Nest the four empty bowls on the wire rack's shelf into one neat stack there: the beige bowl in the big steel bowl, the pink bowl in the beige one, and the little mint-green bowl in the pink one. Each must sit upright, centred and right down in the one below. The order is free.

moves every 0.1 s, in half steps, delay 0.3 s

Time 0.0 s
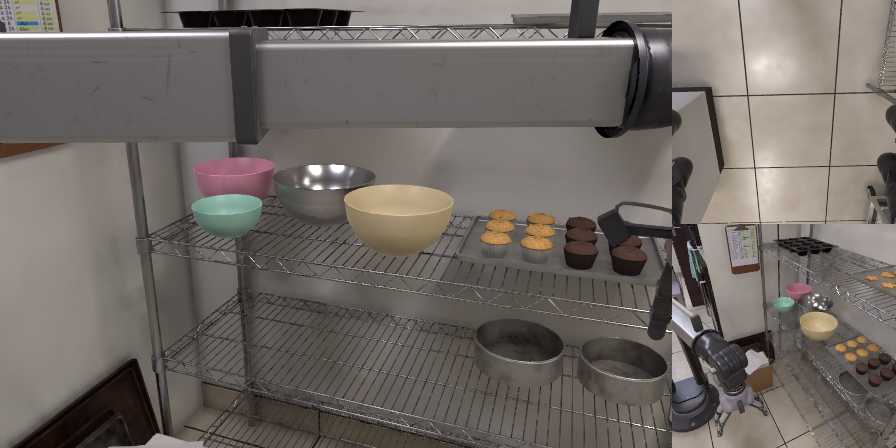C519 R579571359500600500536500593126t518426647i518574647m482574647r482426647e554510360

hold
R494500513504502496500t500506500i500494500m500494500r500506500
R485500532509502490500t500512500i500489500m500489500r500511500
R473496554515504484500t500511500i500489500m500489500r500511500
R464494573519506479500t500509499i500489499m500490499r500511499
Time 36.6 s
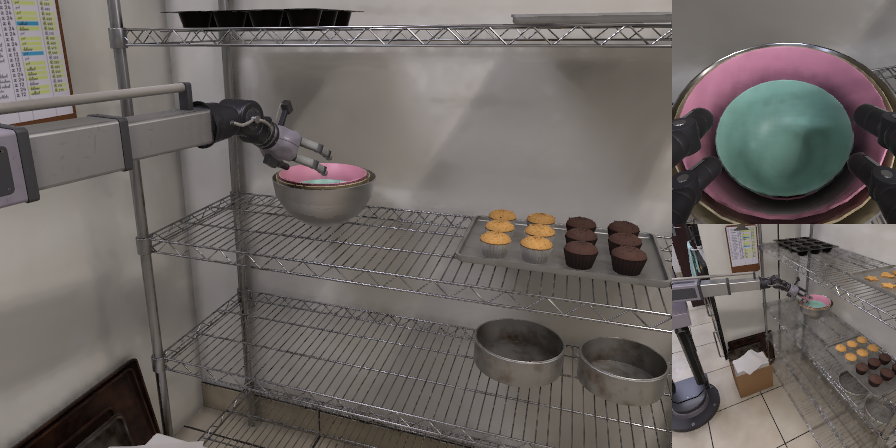C519 R480571567547550573584500446101t518441647i518558647m482558647r482442647e438541501

R446500416t500495500
R451502423
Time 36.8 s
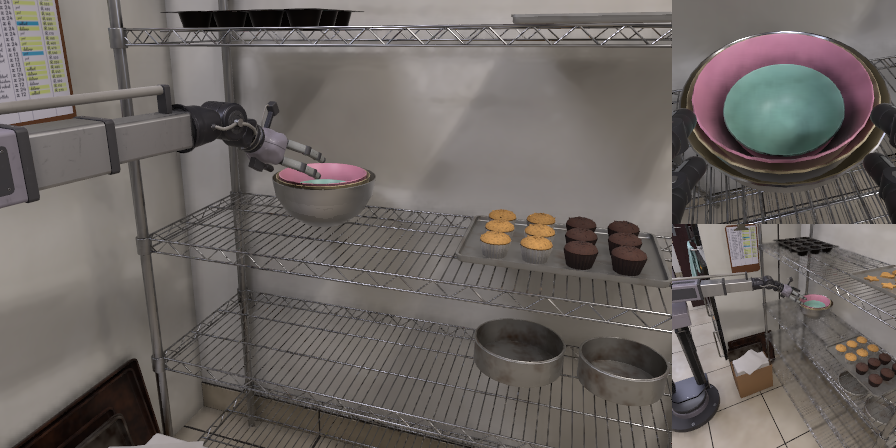C519 R474571557547549573584500446123t518431647i518570647m482570647r482430647e431541491

R463500445
R476502464
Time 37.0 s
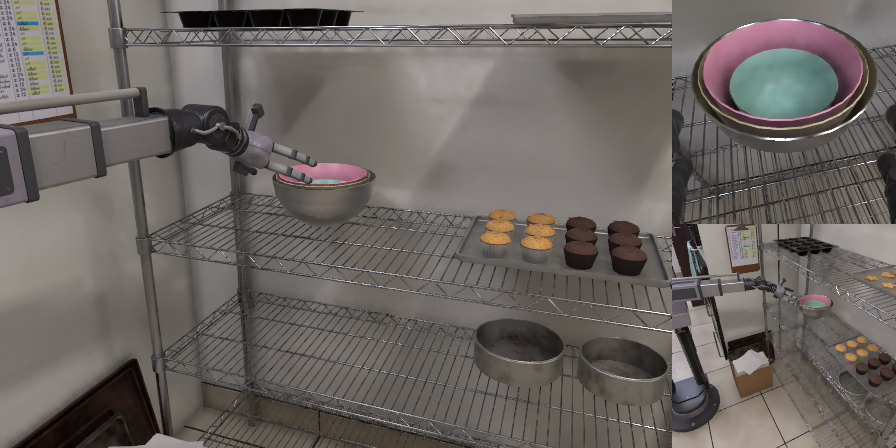C519 R468571548547549573584500446126t518426647i518574647m482574647r482426647e425541482

R489502482
hold
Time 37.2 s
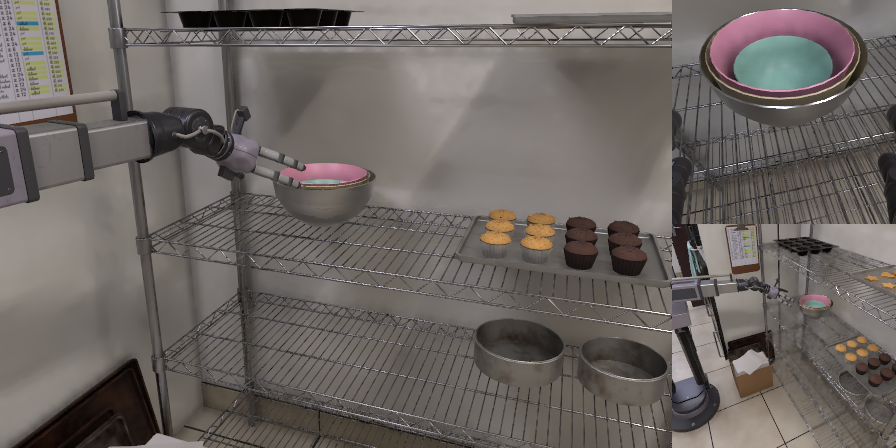C519 R463571541547549573584500446126t518426647i518574647m482574647r482426647e421541475

hold
hold
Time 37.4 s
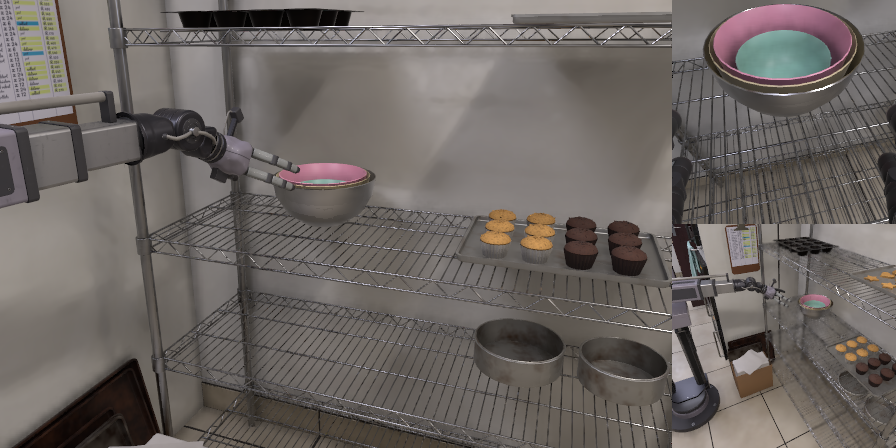C519 R462571539547549573584500446126t518426647i518574647m482574647r482426647e420541473

R499500499
hold
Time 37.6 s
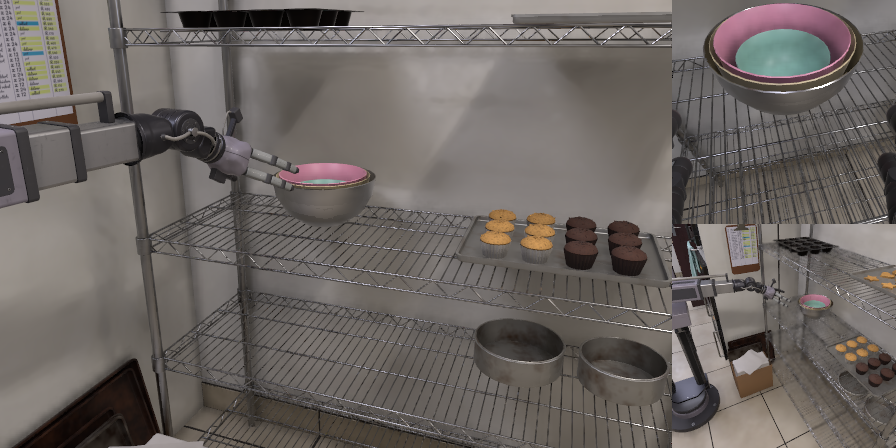C519 R462571539547549573584500446126t518426647i518574647m482574647r482426647e420541473

hold
hold
hold
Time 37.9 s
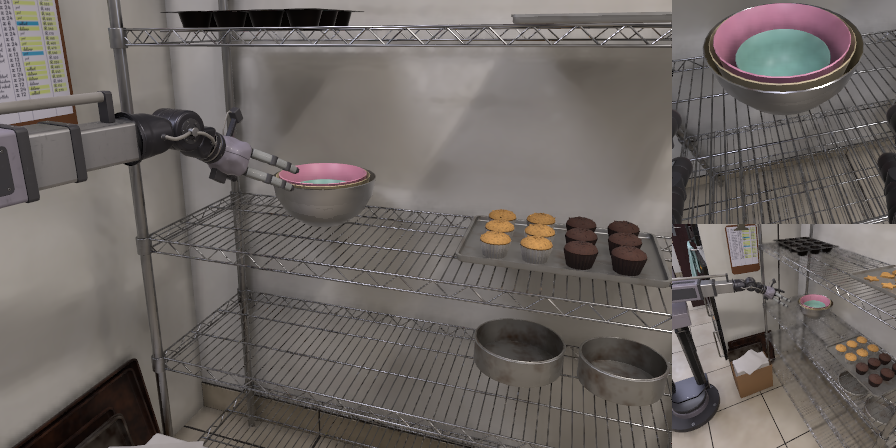C519 R462571539547549573584500446126t518426647i518574647m482574647r482426647e420541473

hold
hold
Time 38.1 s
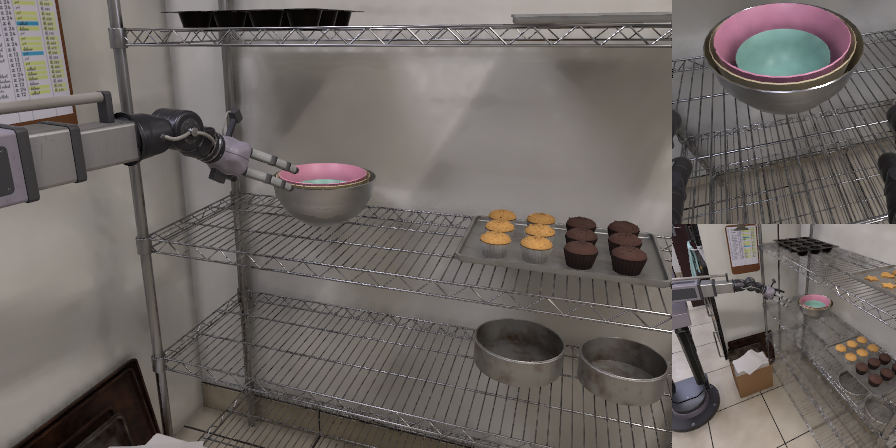C519 R462571539547549573584500446126t518426647i518574647m482574647r482426647e420541473

hold
hold
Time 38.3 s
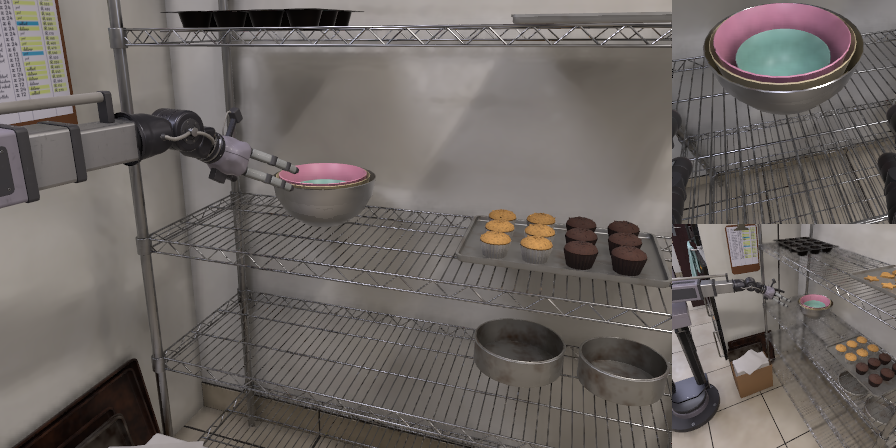C519 R462571539547549573584500446126t518426647i518574647m482574647r482426647e420541473

hold
hold
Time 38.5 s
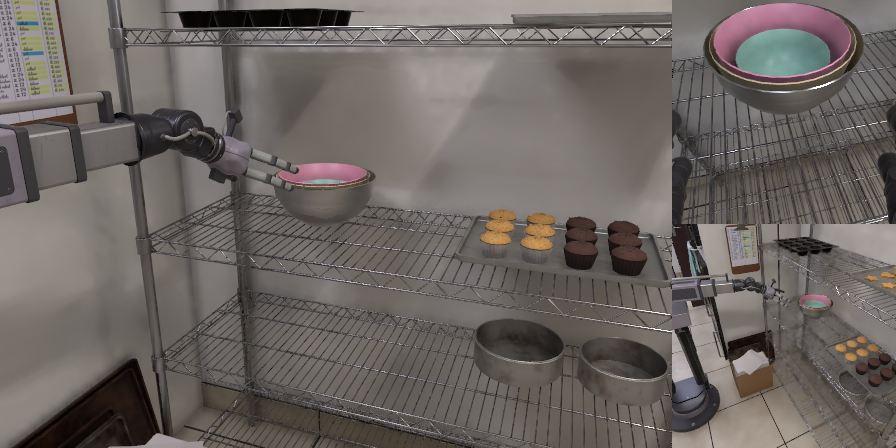C519 R462571539547549573584500446126t518426647i518574647m482574647r482426647e420541473

hold
hold
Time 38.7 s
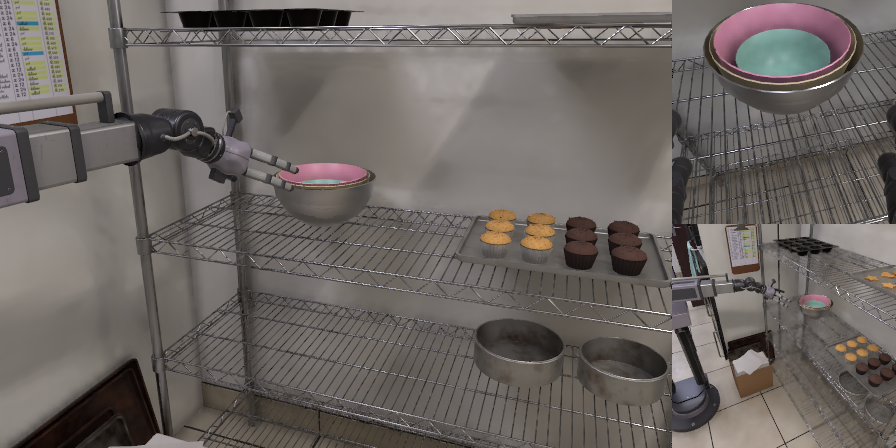C519 R462571539547549573584500446126t518426647i518574647m482574647r482426647e420541473

done
